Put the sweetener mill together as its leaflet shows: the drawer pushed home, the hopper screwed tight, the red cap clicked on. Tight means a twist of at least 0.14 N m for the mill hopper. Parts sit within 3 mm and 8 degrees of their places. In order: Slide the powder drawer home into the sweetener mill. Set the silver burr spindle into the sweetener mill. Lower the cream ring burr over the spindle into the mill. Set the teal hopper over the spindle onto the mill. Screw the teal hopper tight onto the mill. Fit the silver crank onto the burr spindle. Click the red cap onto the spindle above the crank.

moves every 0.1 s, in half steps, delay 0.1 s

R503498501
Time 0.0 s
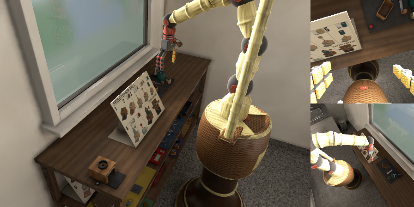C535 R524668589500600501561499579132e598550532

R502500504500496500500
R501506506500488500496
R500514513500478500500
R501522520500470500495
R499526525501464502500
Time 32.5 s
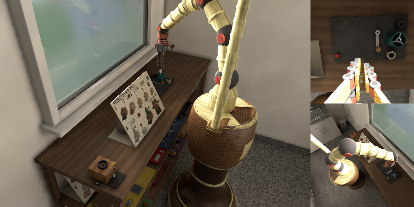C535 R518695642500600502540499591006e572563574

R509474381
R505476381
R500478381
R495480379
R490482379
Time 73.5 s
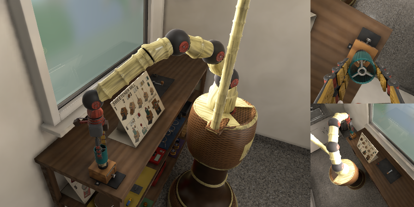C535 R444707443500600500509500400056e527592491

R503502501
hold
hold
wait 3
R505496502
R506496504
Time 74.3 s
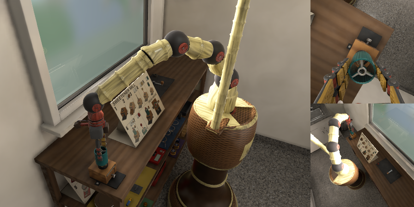C535 R444708443500600500509500400056e527592491

hold
hold
hold
R503504501
R503514501
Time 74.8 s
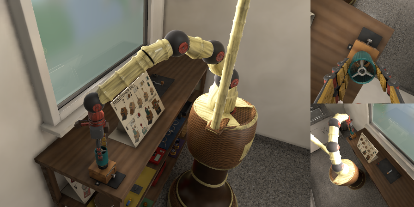C535 R445708443500600500509500400056e527592491

R504518503
R503516501
R504514500
R504512500
hold
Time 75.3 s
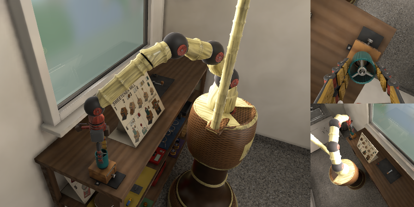C535 R445714443500600500509500400056e526594490

R503498501
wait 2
R503498501
R503500501501508502500
R503500501501546502500
R503498501500588500500
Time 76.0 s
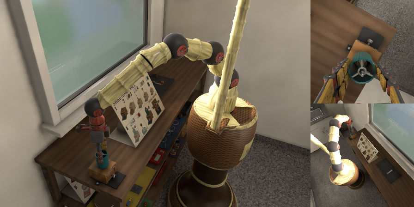C535 R445714443500600500505500400056e526594490

R503498501502612499500
R503498501502618499500
R503498501502618499500
R503498501502618499500
R503498501502618499500
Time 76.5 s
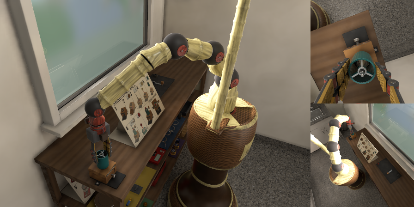C535 R445714443500600500420500440056e526594490

R503498501502620499500
R503498501502620499500
R503498501499618498500
R503498501499618498500
R503498501500618500500
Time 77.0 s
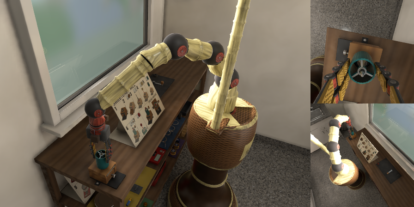C535 R445715443499600501404499529056e526595490

R504498500500620500500
R504498500500620500500
R504498500500618500500
R503498501500618500500
R503498501500618500500
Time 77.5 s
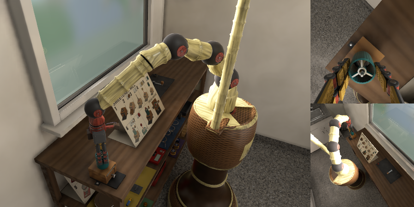C535 R445715443500600501476499597056e526595490

R503498501500618500500
R504498500500618500500
R504498500500620500500
R502498499500620500500
R502498499500618500500
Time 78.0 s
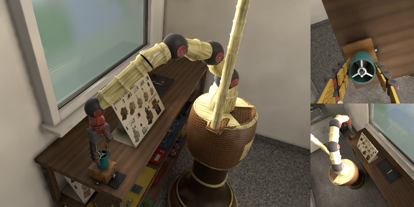C535 R445715443500600500578500562056e526595490

R502498499500618500500
R502498499502618499500
R502498499502618499500
R502498499500610500500
R503498501500574500500
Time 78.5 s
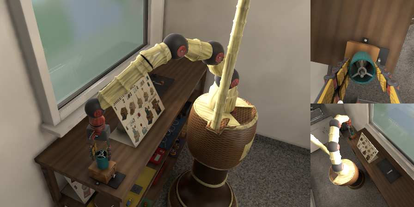C535 R445715443500600501597500474056e526595490

hold
hold
hold
R503498501500500500514
hold
hold
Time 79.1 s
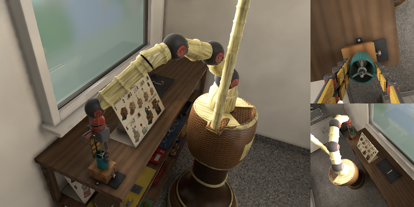C535 R445715443500600501583500444056e526595490

hold
hold
hold
hold
hold
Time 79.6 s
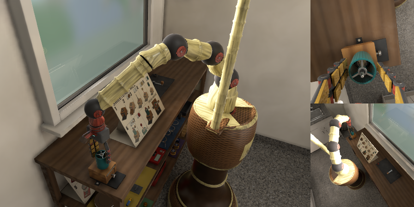C535 R445715443500600501583500444070e526595490

R503496501500474500500
R503496501500432500500
R503496501498398501500
R503496501498386501500
R503496501500384500500
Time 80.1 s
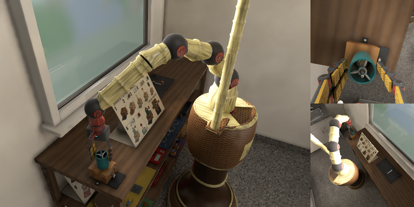C535 R445715443500600500600500491070e526595490

R504496500500384500500
R504496500500384500500
R503496501500384500500
R503496501500384500500
R503496501498384501500
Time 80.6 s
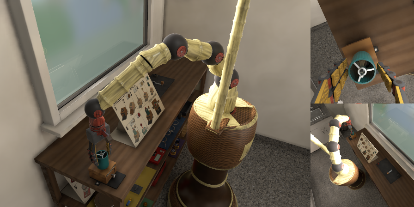C535 R445715443500600501552499586070e526595490

R503496501498384501500
R503496501500384500500
R503496501500384500500
R504496500500384500500
R503496501500384500500
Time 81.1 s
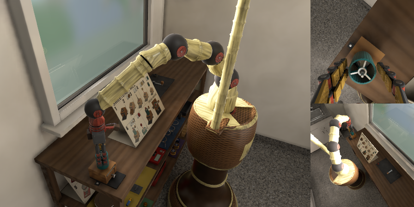C535 R445715443500600500464500593070e526595490

R503496501500384500500
R503496501498386501500
R503496501498386501500
R503496501500384500500
R503496501500384500500
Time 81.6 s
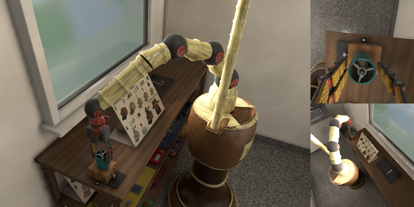C535 R445715443500600500402500519070e526595490

R504496500498384501500
R504496500498384501500
R503496501499384503500
R503496501501384502500
R504496500500384500500
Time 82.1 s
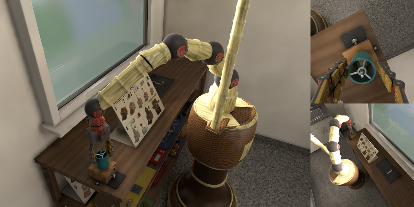C535 R445715443500600500440500420070e526595490

R504496500500384500500
R503496501500410500500
R503496501500452500500
hold
hold
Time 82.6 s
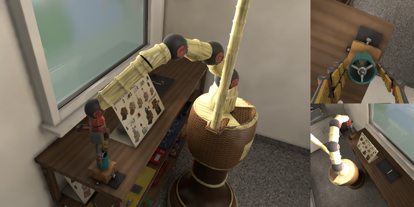C535 R445715443500600501499501400070e526595490

R503496501500502500477
hold
hold
hold
hold
hold
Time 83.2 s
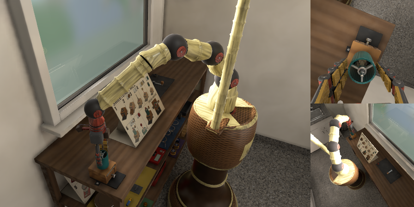C535 R445715443500600501498501400063e526595490

hold
hold
hold
hold
R504496500498524501500
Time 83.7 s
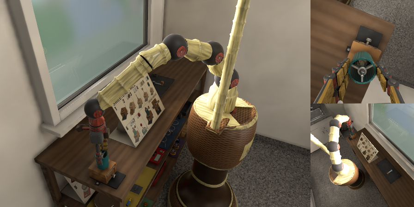C535 R445715443500600501498501400056e526595490

R504496500500568500500
R504496500500604500500
R504496500500616500500
R504496500500618500500
R504496500500618500500
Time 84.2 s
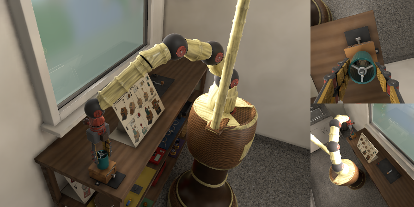C535 R445715443500600500426500433056e526595490

R504496500500620500500
R504496500500618500500
R502496499500618500500
R502496499502618499500
R502496499502620499500
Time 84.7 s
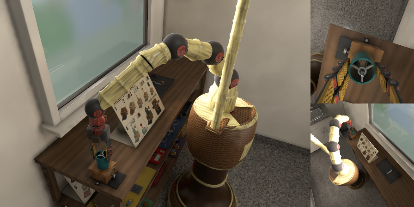C535 R445716443500600500404500530056e526595490

R502496499500618500500
R502496499500618500500
R502496499501618502500
R503496501501620502500
R503496501501620502500
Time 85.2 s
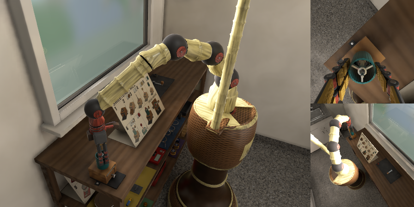C535 R445716443501600500467500594056e525595490

R503496501501618502500
R503496501501618502500
R503496501503618501500
R503496501503618501500
R503496501502618499500
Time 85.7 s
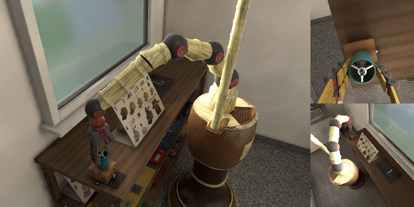C535 R445716443500600500565500576056e526595490

R503496501502618499500
R503496501502620499500
R503496501502620499500
R503496501500618500500
R503496501500618500500
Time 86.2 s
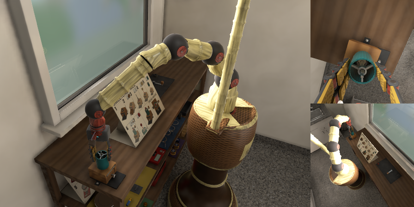C535 R445716443499600500596501473056e526595490

R503496501499594498500
R503496501500550500500
hold
hold
hold
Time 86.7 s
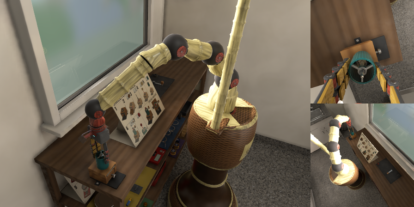C535 R445716443499600500577501436056e526595490

R503496501499500498514
hold
hold
R503496501500500500500
hold
hold
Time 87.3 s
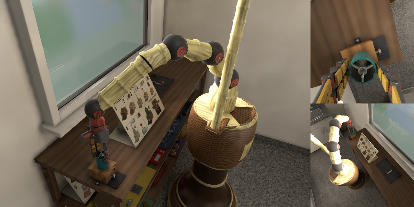C535 R445716443500600501576501436070e526595490

hold
hold
R505496502500476500500
R505496502500432500500
R503496501500398500500
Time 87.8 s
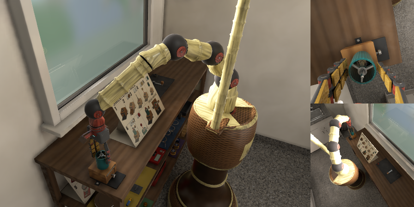C535 R445716443500600501583500444070e526595490

R503496501498384501500
R503496501498384501500
R503496501500384500500
R503494501500384500500
R504496500500382500500
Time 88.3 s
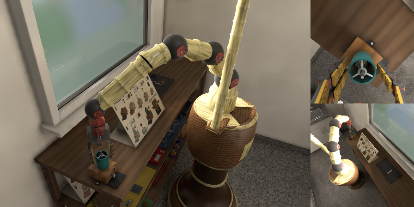C535 R445716443500600500592500540070e526595490

R504496500500384500500
R503496501500384500500
R503496501500384500500
R503496501500384500500
R503496501500384500500
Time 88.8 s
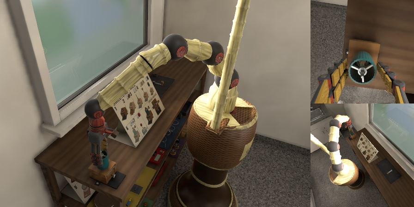C535 R445716443500600501514499599070e526595490

R503496501498384501500
R503496501498384501500
R503496501500384500500
R503496501500382500500
R504496500500382500500
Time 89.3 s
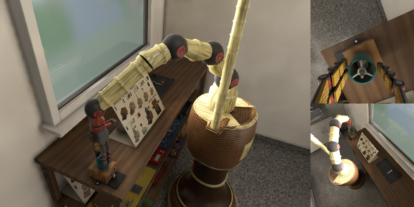C535 R445716443500600500417500555070e525595490

R504496500500384500500
R503496501498384501500
R503496501498384501500
R504496503498384501500
R503496501501384502500
